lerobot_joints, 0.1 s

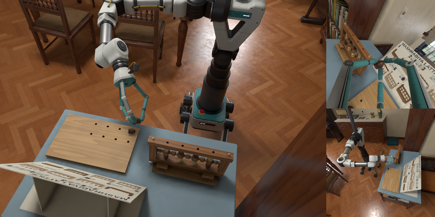R joints 81 85 -82 100 -49 21 -140, 696 -342 1024, 80 47 -37, 52 -85 4, 22, tips 0 -18 199, 15 8 199, -15 8 199. Torso joints 261. Base. Camera 1220 -183 1758, -63 -8 -77, -18 98 5
{"j1.pos": 80.8, "j2.pos": 84.8, "j3.pos": -81.5, "j4.pos": 100.1, "j5.pos": -49.5, "j6.pos": 20.5, "j7.pos": -139.9, "grip.pos": 13, "thumb_x.pos": 0.0, "thumb_y.pos": -18.2, "thumb_z.pos": 198.7, "index_x.pos": 15.5, "index_y.pos": 8.2, "index_z.pos": 198.8, "middle_x.pos": -14.8, "middle_y.pos": 7.9, "middle_z.pos": 199.3, "t1.pos": 260.9, "forward.pos": 0.0, "left.pos": 0.0, "turn_left.pos": 0.0}

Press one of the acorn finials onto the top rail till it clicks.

{"j1.pos": 74.2, "j2.pos": 83.8, "j3.pos": -78.6, "j4.pos": 103.3, "j5.pos": -39.3, "j6.pos": 11.8, "j7.pos": -158.3, "grip.pos": 4, "thumb_x.pos": 0.0, "thumb_y.pos": -12.4, "thumb_z.pos": 197.0, "index_x.pos": 10.7, "index_y.pos": 4.3, "index_z.pos": 196.9, "middle_x.pos": -9.1, "middle_y.pos": 2.3, "middle_z.pos": 196.9, "t1.pos": 260.9, "forward.pos": 0.0, "left.pos": 0.0, "turn_left.pos": 0.0}
